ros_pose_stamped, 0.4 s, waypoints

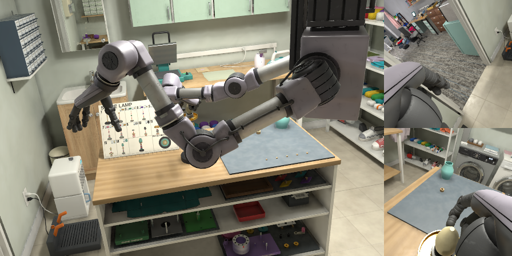R 634 -353 278, 25 -28 -93, -82 -58 -4, 26, tips 15 18 108, 23 74 110, 5 43 68, -11 40 61, -27 38 55. L 593 425 535, 0 0 -100, -100 0 0, 96, tips 15 12 123, 26 -105 124, 5 -106 125, -16 -106 122, -40 -102 103. Base. Camera 27 1156 901, 34 -85 -41, -94 -34 -8
right_pose: {position: {x: 0.6339, y: -0.3535, z: 0.2779}, orientation: {x: 0.870, y: -0.455, z: 0.179, w: 0.068}}
right_gripper: {position: 0.0257}
right_thumb: {thumb_x: 0.0152, thumb_y: 0.0179, thumb_z: 0.1084}
right_index: {index_x: 0.0234, index_y: 0.0741, index_z: 0.1097}
right_middle: {middle_x: 0.0050, middle_y: 0.0431, middle_z: 0.0681}
right_ring: {ring_x: -0.0114, ring_y: 0.0400, ring_z: 0.0610}
right_little: {little_x: -0.0272, little_y: 0.0379, little_z: 0.0553}
left_pose: {position: {x: 0.5927, y: 0.4245, z: 0.5353}, orientation: {x: -0.707, y: 0.707, z: 0.000, w: 0.000}}
left_gripper: {position: 0.0960}
left_thumb: {thumb_x: 0.0150, thumb_y: 0.0120, thumb_z: 0.1231}
left_index: {index_x: 0.0259, index_y: -0.1054, index_z: 0.1244}
left_middle: {middle_x: 0.0050, middle_y: -0.1062, middle_z: 0.1253}
left_ring: {ring_x: -0.0161, ring_y: -0.1064, ring_z: 0.1217}
left_little: {little_x: -0.0397, little_y: -0.1020, little_z: 0.1032}
base: {forward: 0.0000, left: 0.0000, turn_left: 0.000}

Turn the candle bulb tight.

right_pose: {position: {x: 0.6309, y: -0.3530, z: 0.2809}, orientation: {x: 0.953, y: -0.234, z: 0.189, w: 0.022}}
right_gripper: {position: 0.0233}
right_thumb: {thumb_x: 0.0155, thumb_y: 0.0192, thumb_z: 0.1081}
right_index: {index_x: 0.0233, index_y: 0.0737, index_z: 0.1097}
right_middle: {middle_x: 0.0050, middle_y: 0.0437, middle_z: 0.0738}
right_ring: {ring_x: -0.0114, ring_y: 0.0402, ring_z: 0.0654}
right_little: {little_x: -0.0272, little_y: 0.0380, little_z: 0.0592}
left_pose: {position: {x: 0.5926, y: 0.4245, z: 0.5349}, orientation: {x: -0.707, y: 0.707, z: 0.000, w: 0.000}}
base: {forward: 0.0000, left: -0.0002, turn_left: 0.000}
